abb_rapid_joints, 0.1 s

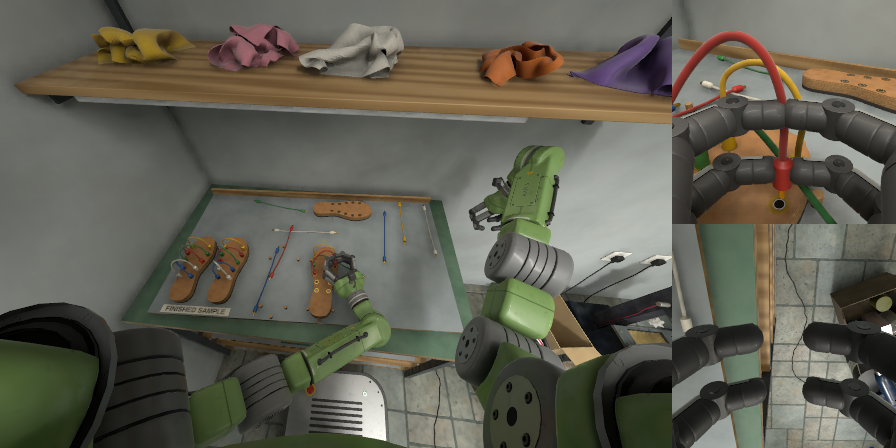R joints 27 36 53 13 136 126 -161, 595 -458 150, 1 0 -100, 0 -100 0, 21, tips 18 -18 131, 18 18 131, -18 19 131, -18 -19 131. L joints -57 -23 58 39 58 104 -17, 487 37 81, 87 50 -3, 50 -87 -1, 0, tips 19 4 129, 18 -4 129, -18 -11 128, -18 10 127. Torso joints 716. Base. Camera 109 3 737, 62 4 -78, 6 -100 0
T_ROB_R: MoveAbsJ [26.9,35.6,53.3,12.6,135.8,125.7,-161.4], vmax, fine, tool0;
T_ROB_R: g_MoveTo 20.7;
T_ROB_R: Set_thumb [18.3,-18.3,130.7];
T_ROB_R: Set_index [18.4,18.4,130.7];
T_ROB_R: Set_middle [-18.4,18.5,130.6];
T_ROB_R: Set_ring [-18.4,-18.9,130.7];
T_ROB_L: MoveAbsJ [-56.6,-23.5,58.3,38.8,58.0,104.2,-16.9], vmax, fine, tool0;
T_ROB_L: g_MoveTo 0.0;
T_ROB_L: Set_thumb [18.9,4.5,129.2];
T_ROB_L: Set_index [18.4,-4.4,129.3];
T_ROB_L: Set_middle [-18.4,-10.5,128.0];
T_ROB_L: Set_ring [-18.4,9.9,127.3];
Set_torso [716.5];
Set_base [0.0,0.0,0.0];

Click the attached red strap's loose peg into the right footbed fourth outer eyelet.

T_ROB_R: g_MoveTo 21.2;
T_ROB_R: Set_thumb [18.3,-18.9,130.8];
T_ROB_R: Set_index [18.4,18.9,130.4];
T_ROB_R: Set_middle [-18.4,19.0,130.7];
T_ROB_R: Set_ring [-18.4,-19.5,130.6];
T_ROB_L: MoveAbsJ [-56.6,-22.4,56.7,37.9,57.6,104.4,-14.9], vmax, fine, tool0;
T_ROB_L: Set_thumb [18.8,-17.5,107.8];
T_ROB_L: Set_index [18.4,29.7,93.8];
T_ROB_L: Set_middle [-18.4,24.3,96.9];
T_ROB_L: Set_ring [-18.4,-24.3,98.1];
